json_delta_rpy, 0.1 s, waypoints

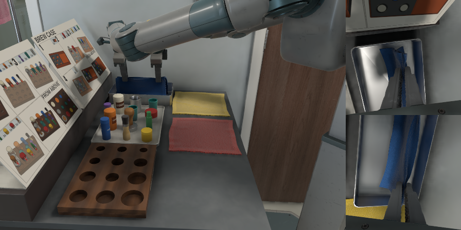R 715 118 102, 27 -25 -93, 70 -61 37, 7. L 823 236 102, 27 -25 -93, 70 -61 37, 8. Base. Camera -319 894 571, 68 -57 -46, -64 -77 1

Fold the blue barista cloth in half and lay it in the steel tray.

{"right": {"position": {"x": 6.8, "y": -5.7, "z": 27.6}, "rotation": {"roll": 1.2, "pitch": 1.1, "yaw": -0.1}}, "left": {"position": {"x": 5.9, "y": -5.3, "z": 28.4}, "rotation": {"roll": 1.2, "pitch": 1.2, "yaw": -0.4}}, "base": {"forward": 0.0, "left": -0.2, "turn_left": -0.1}}
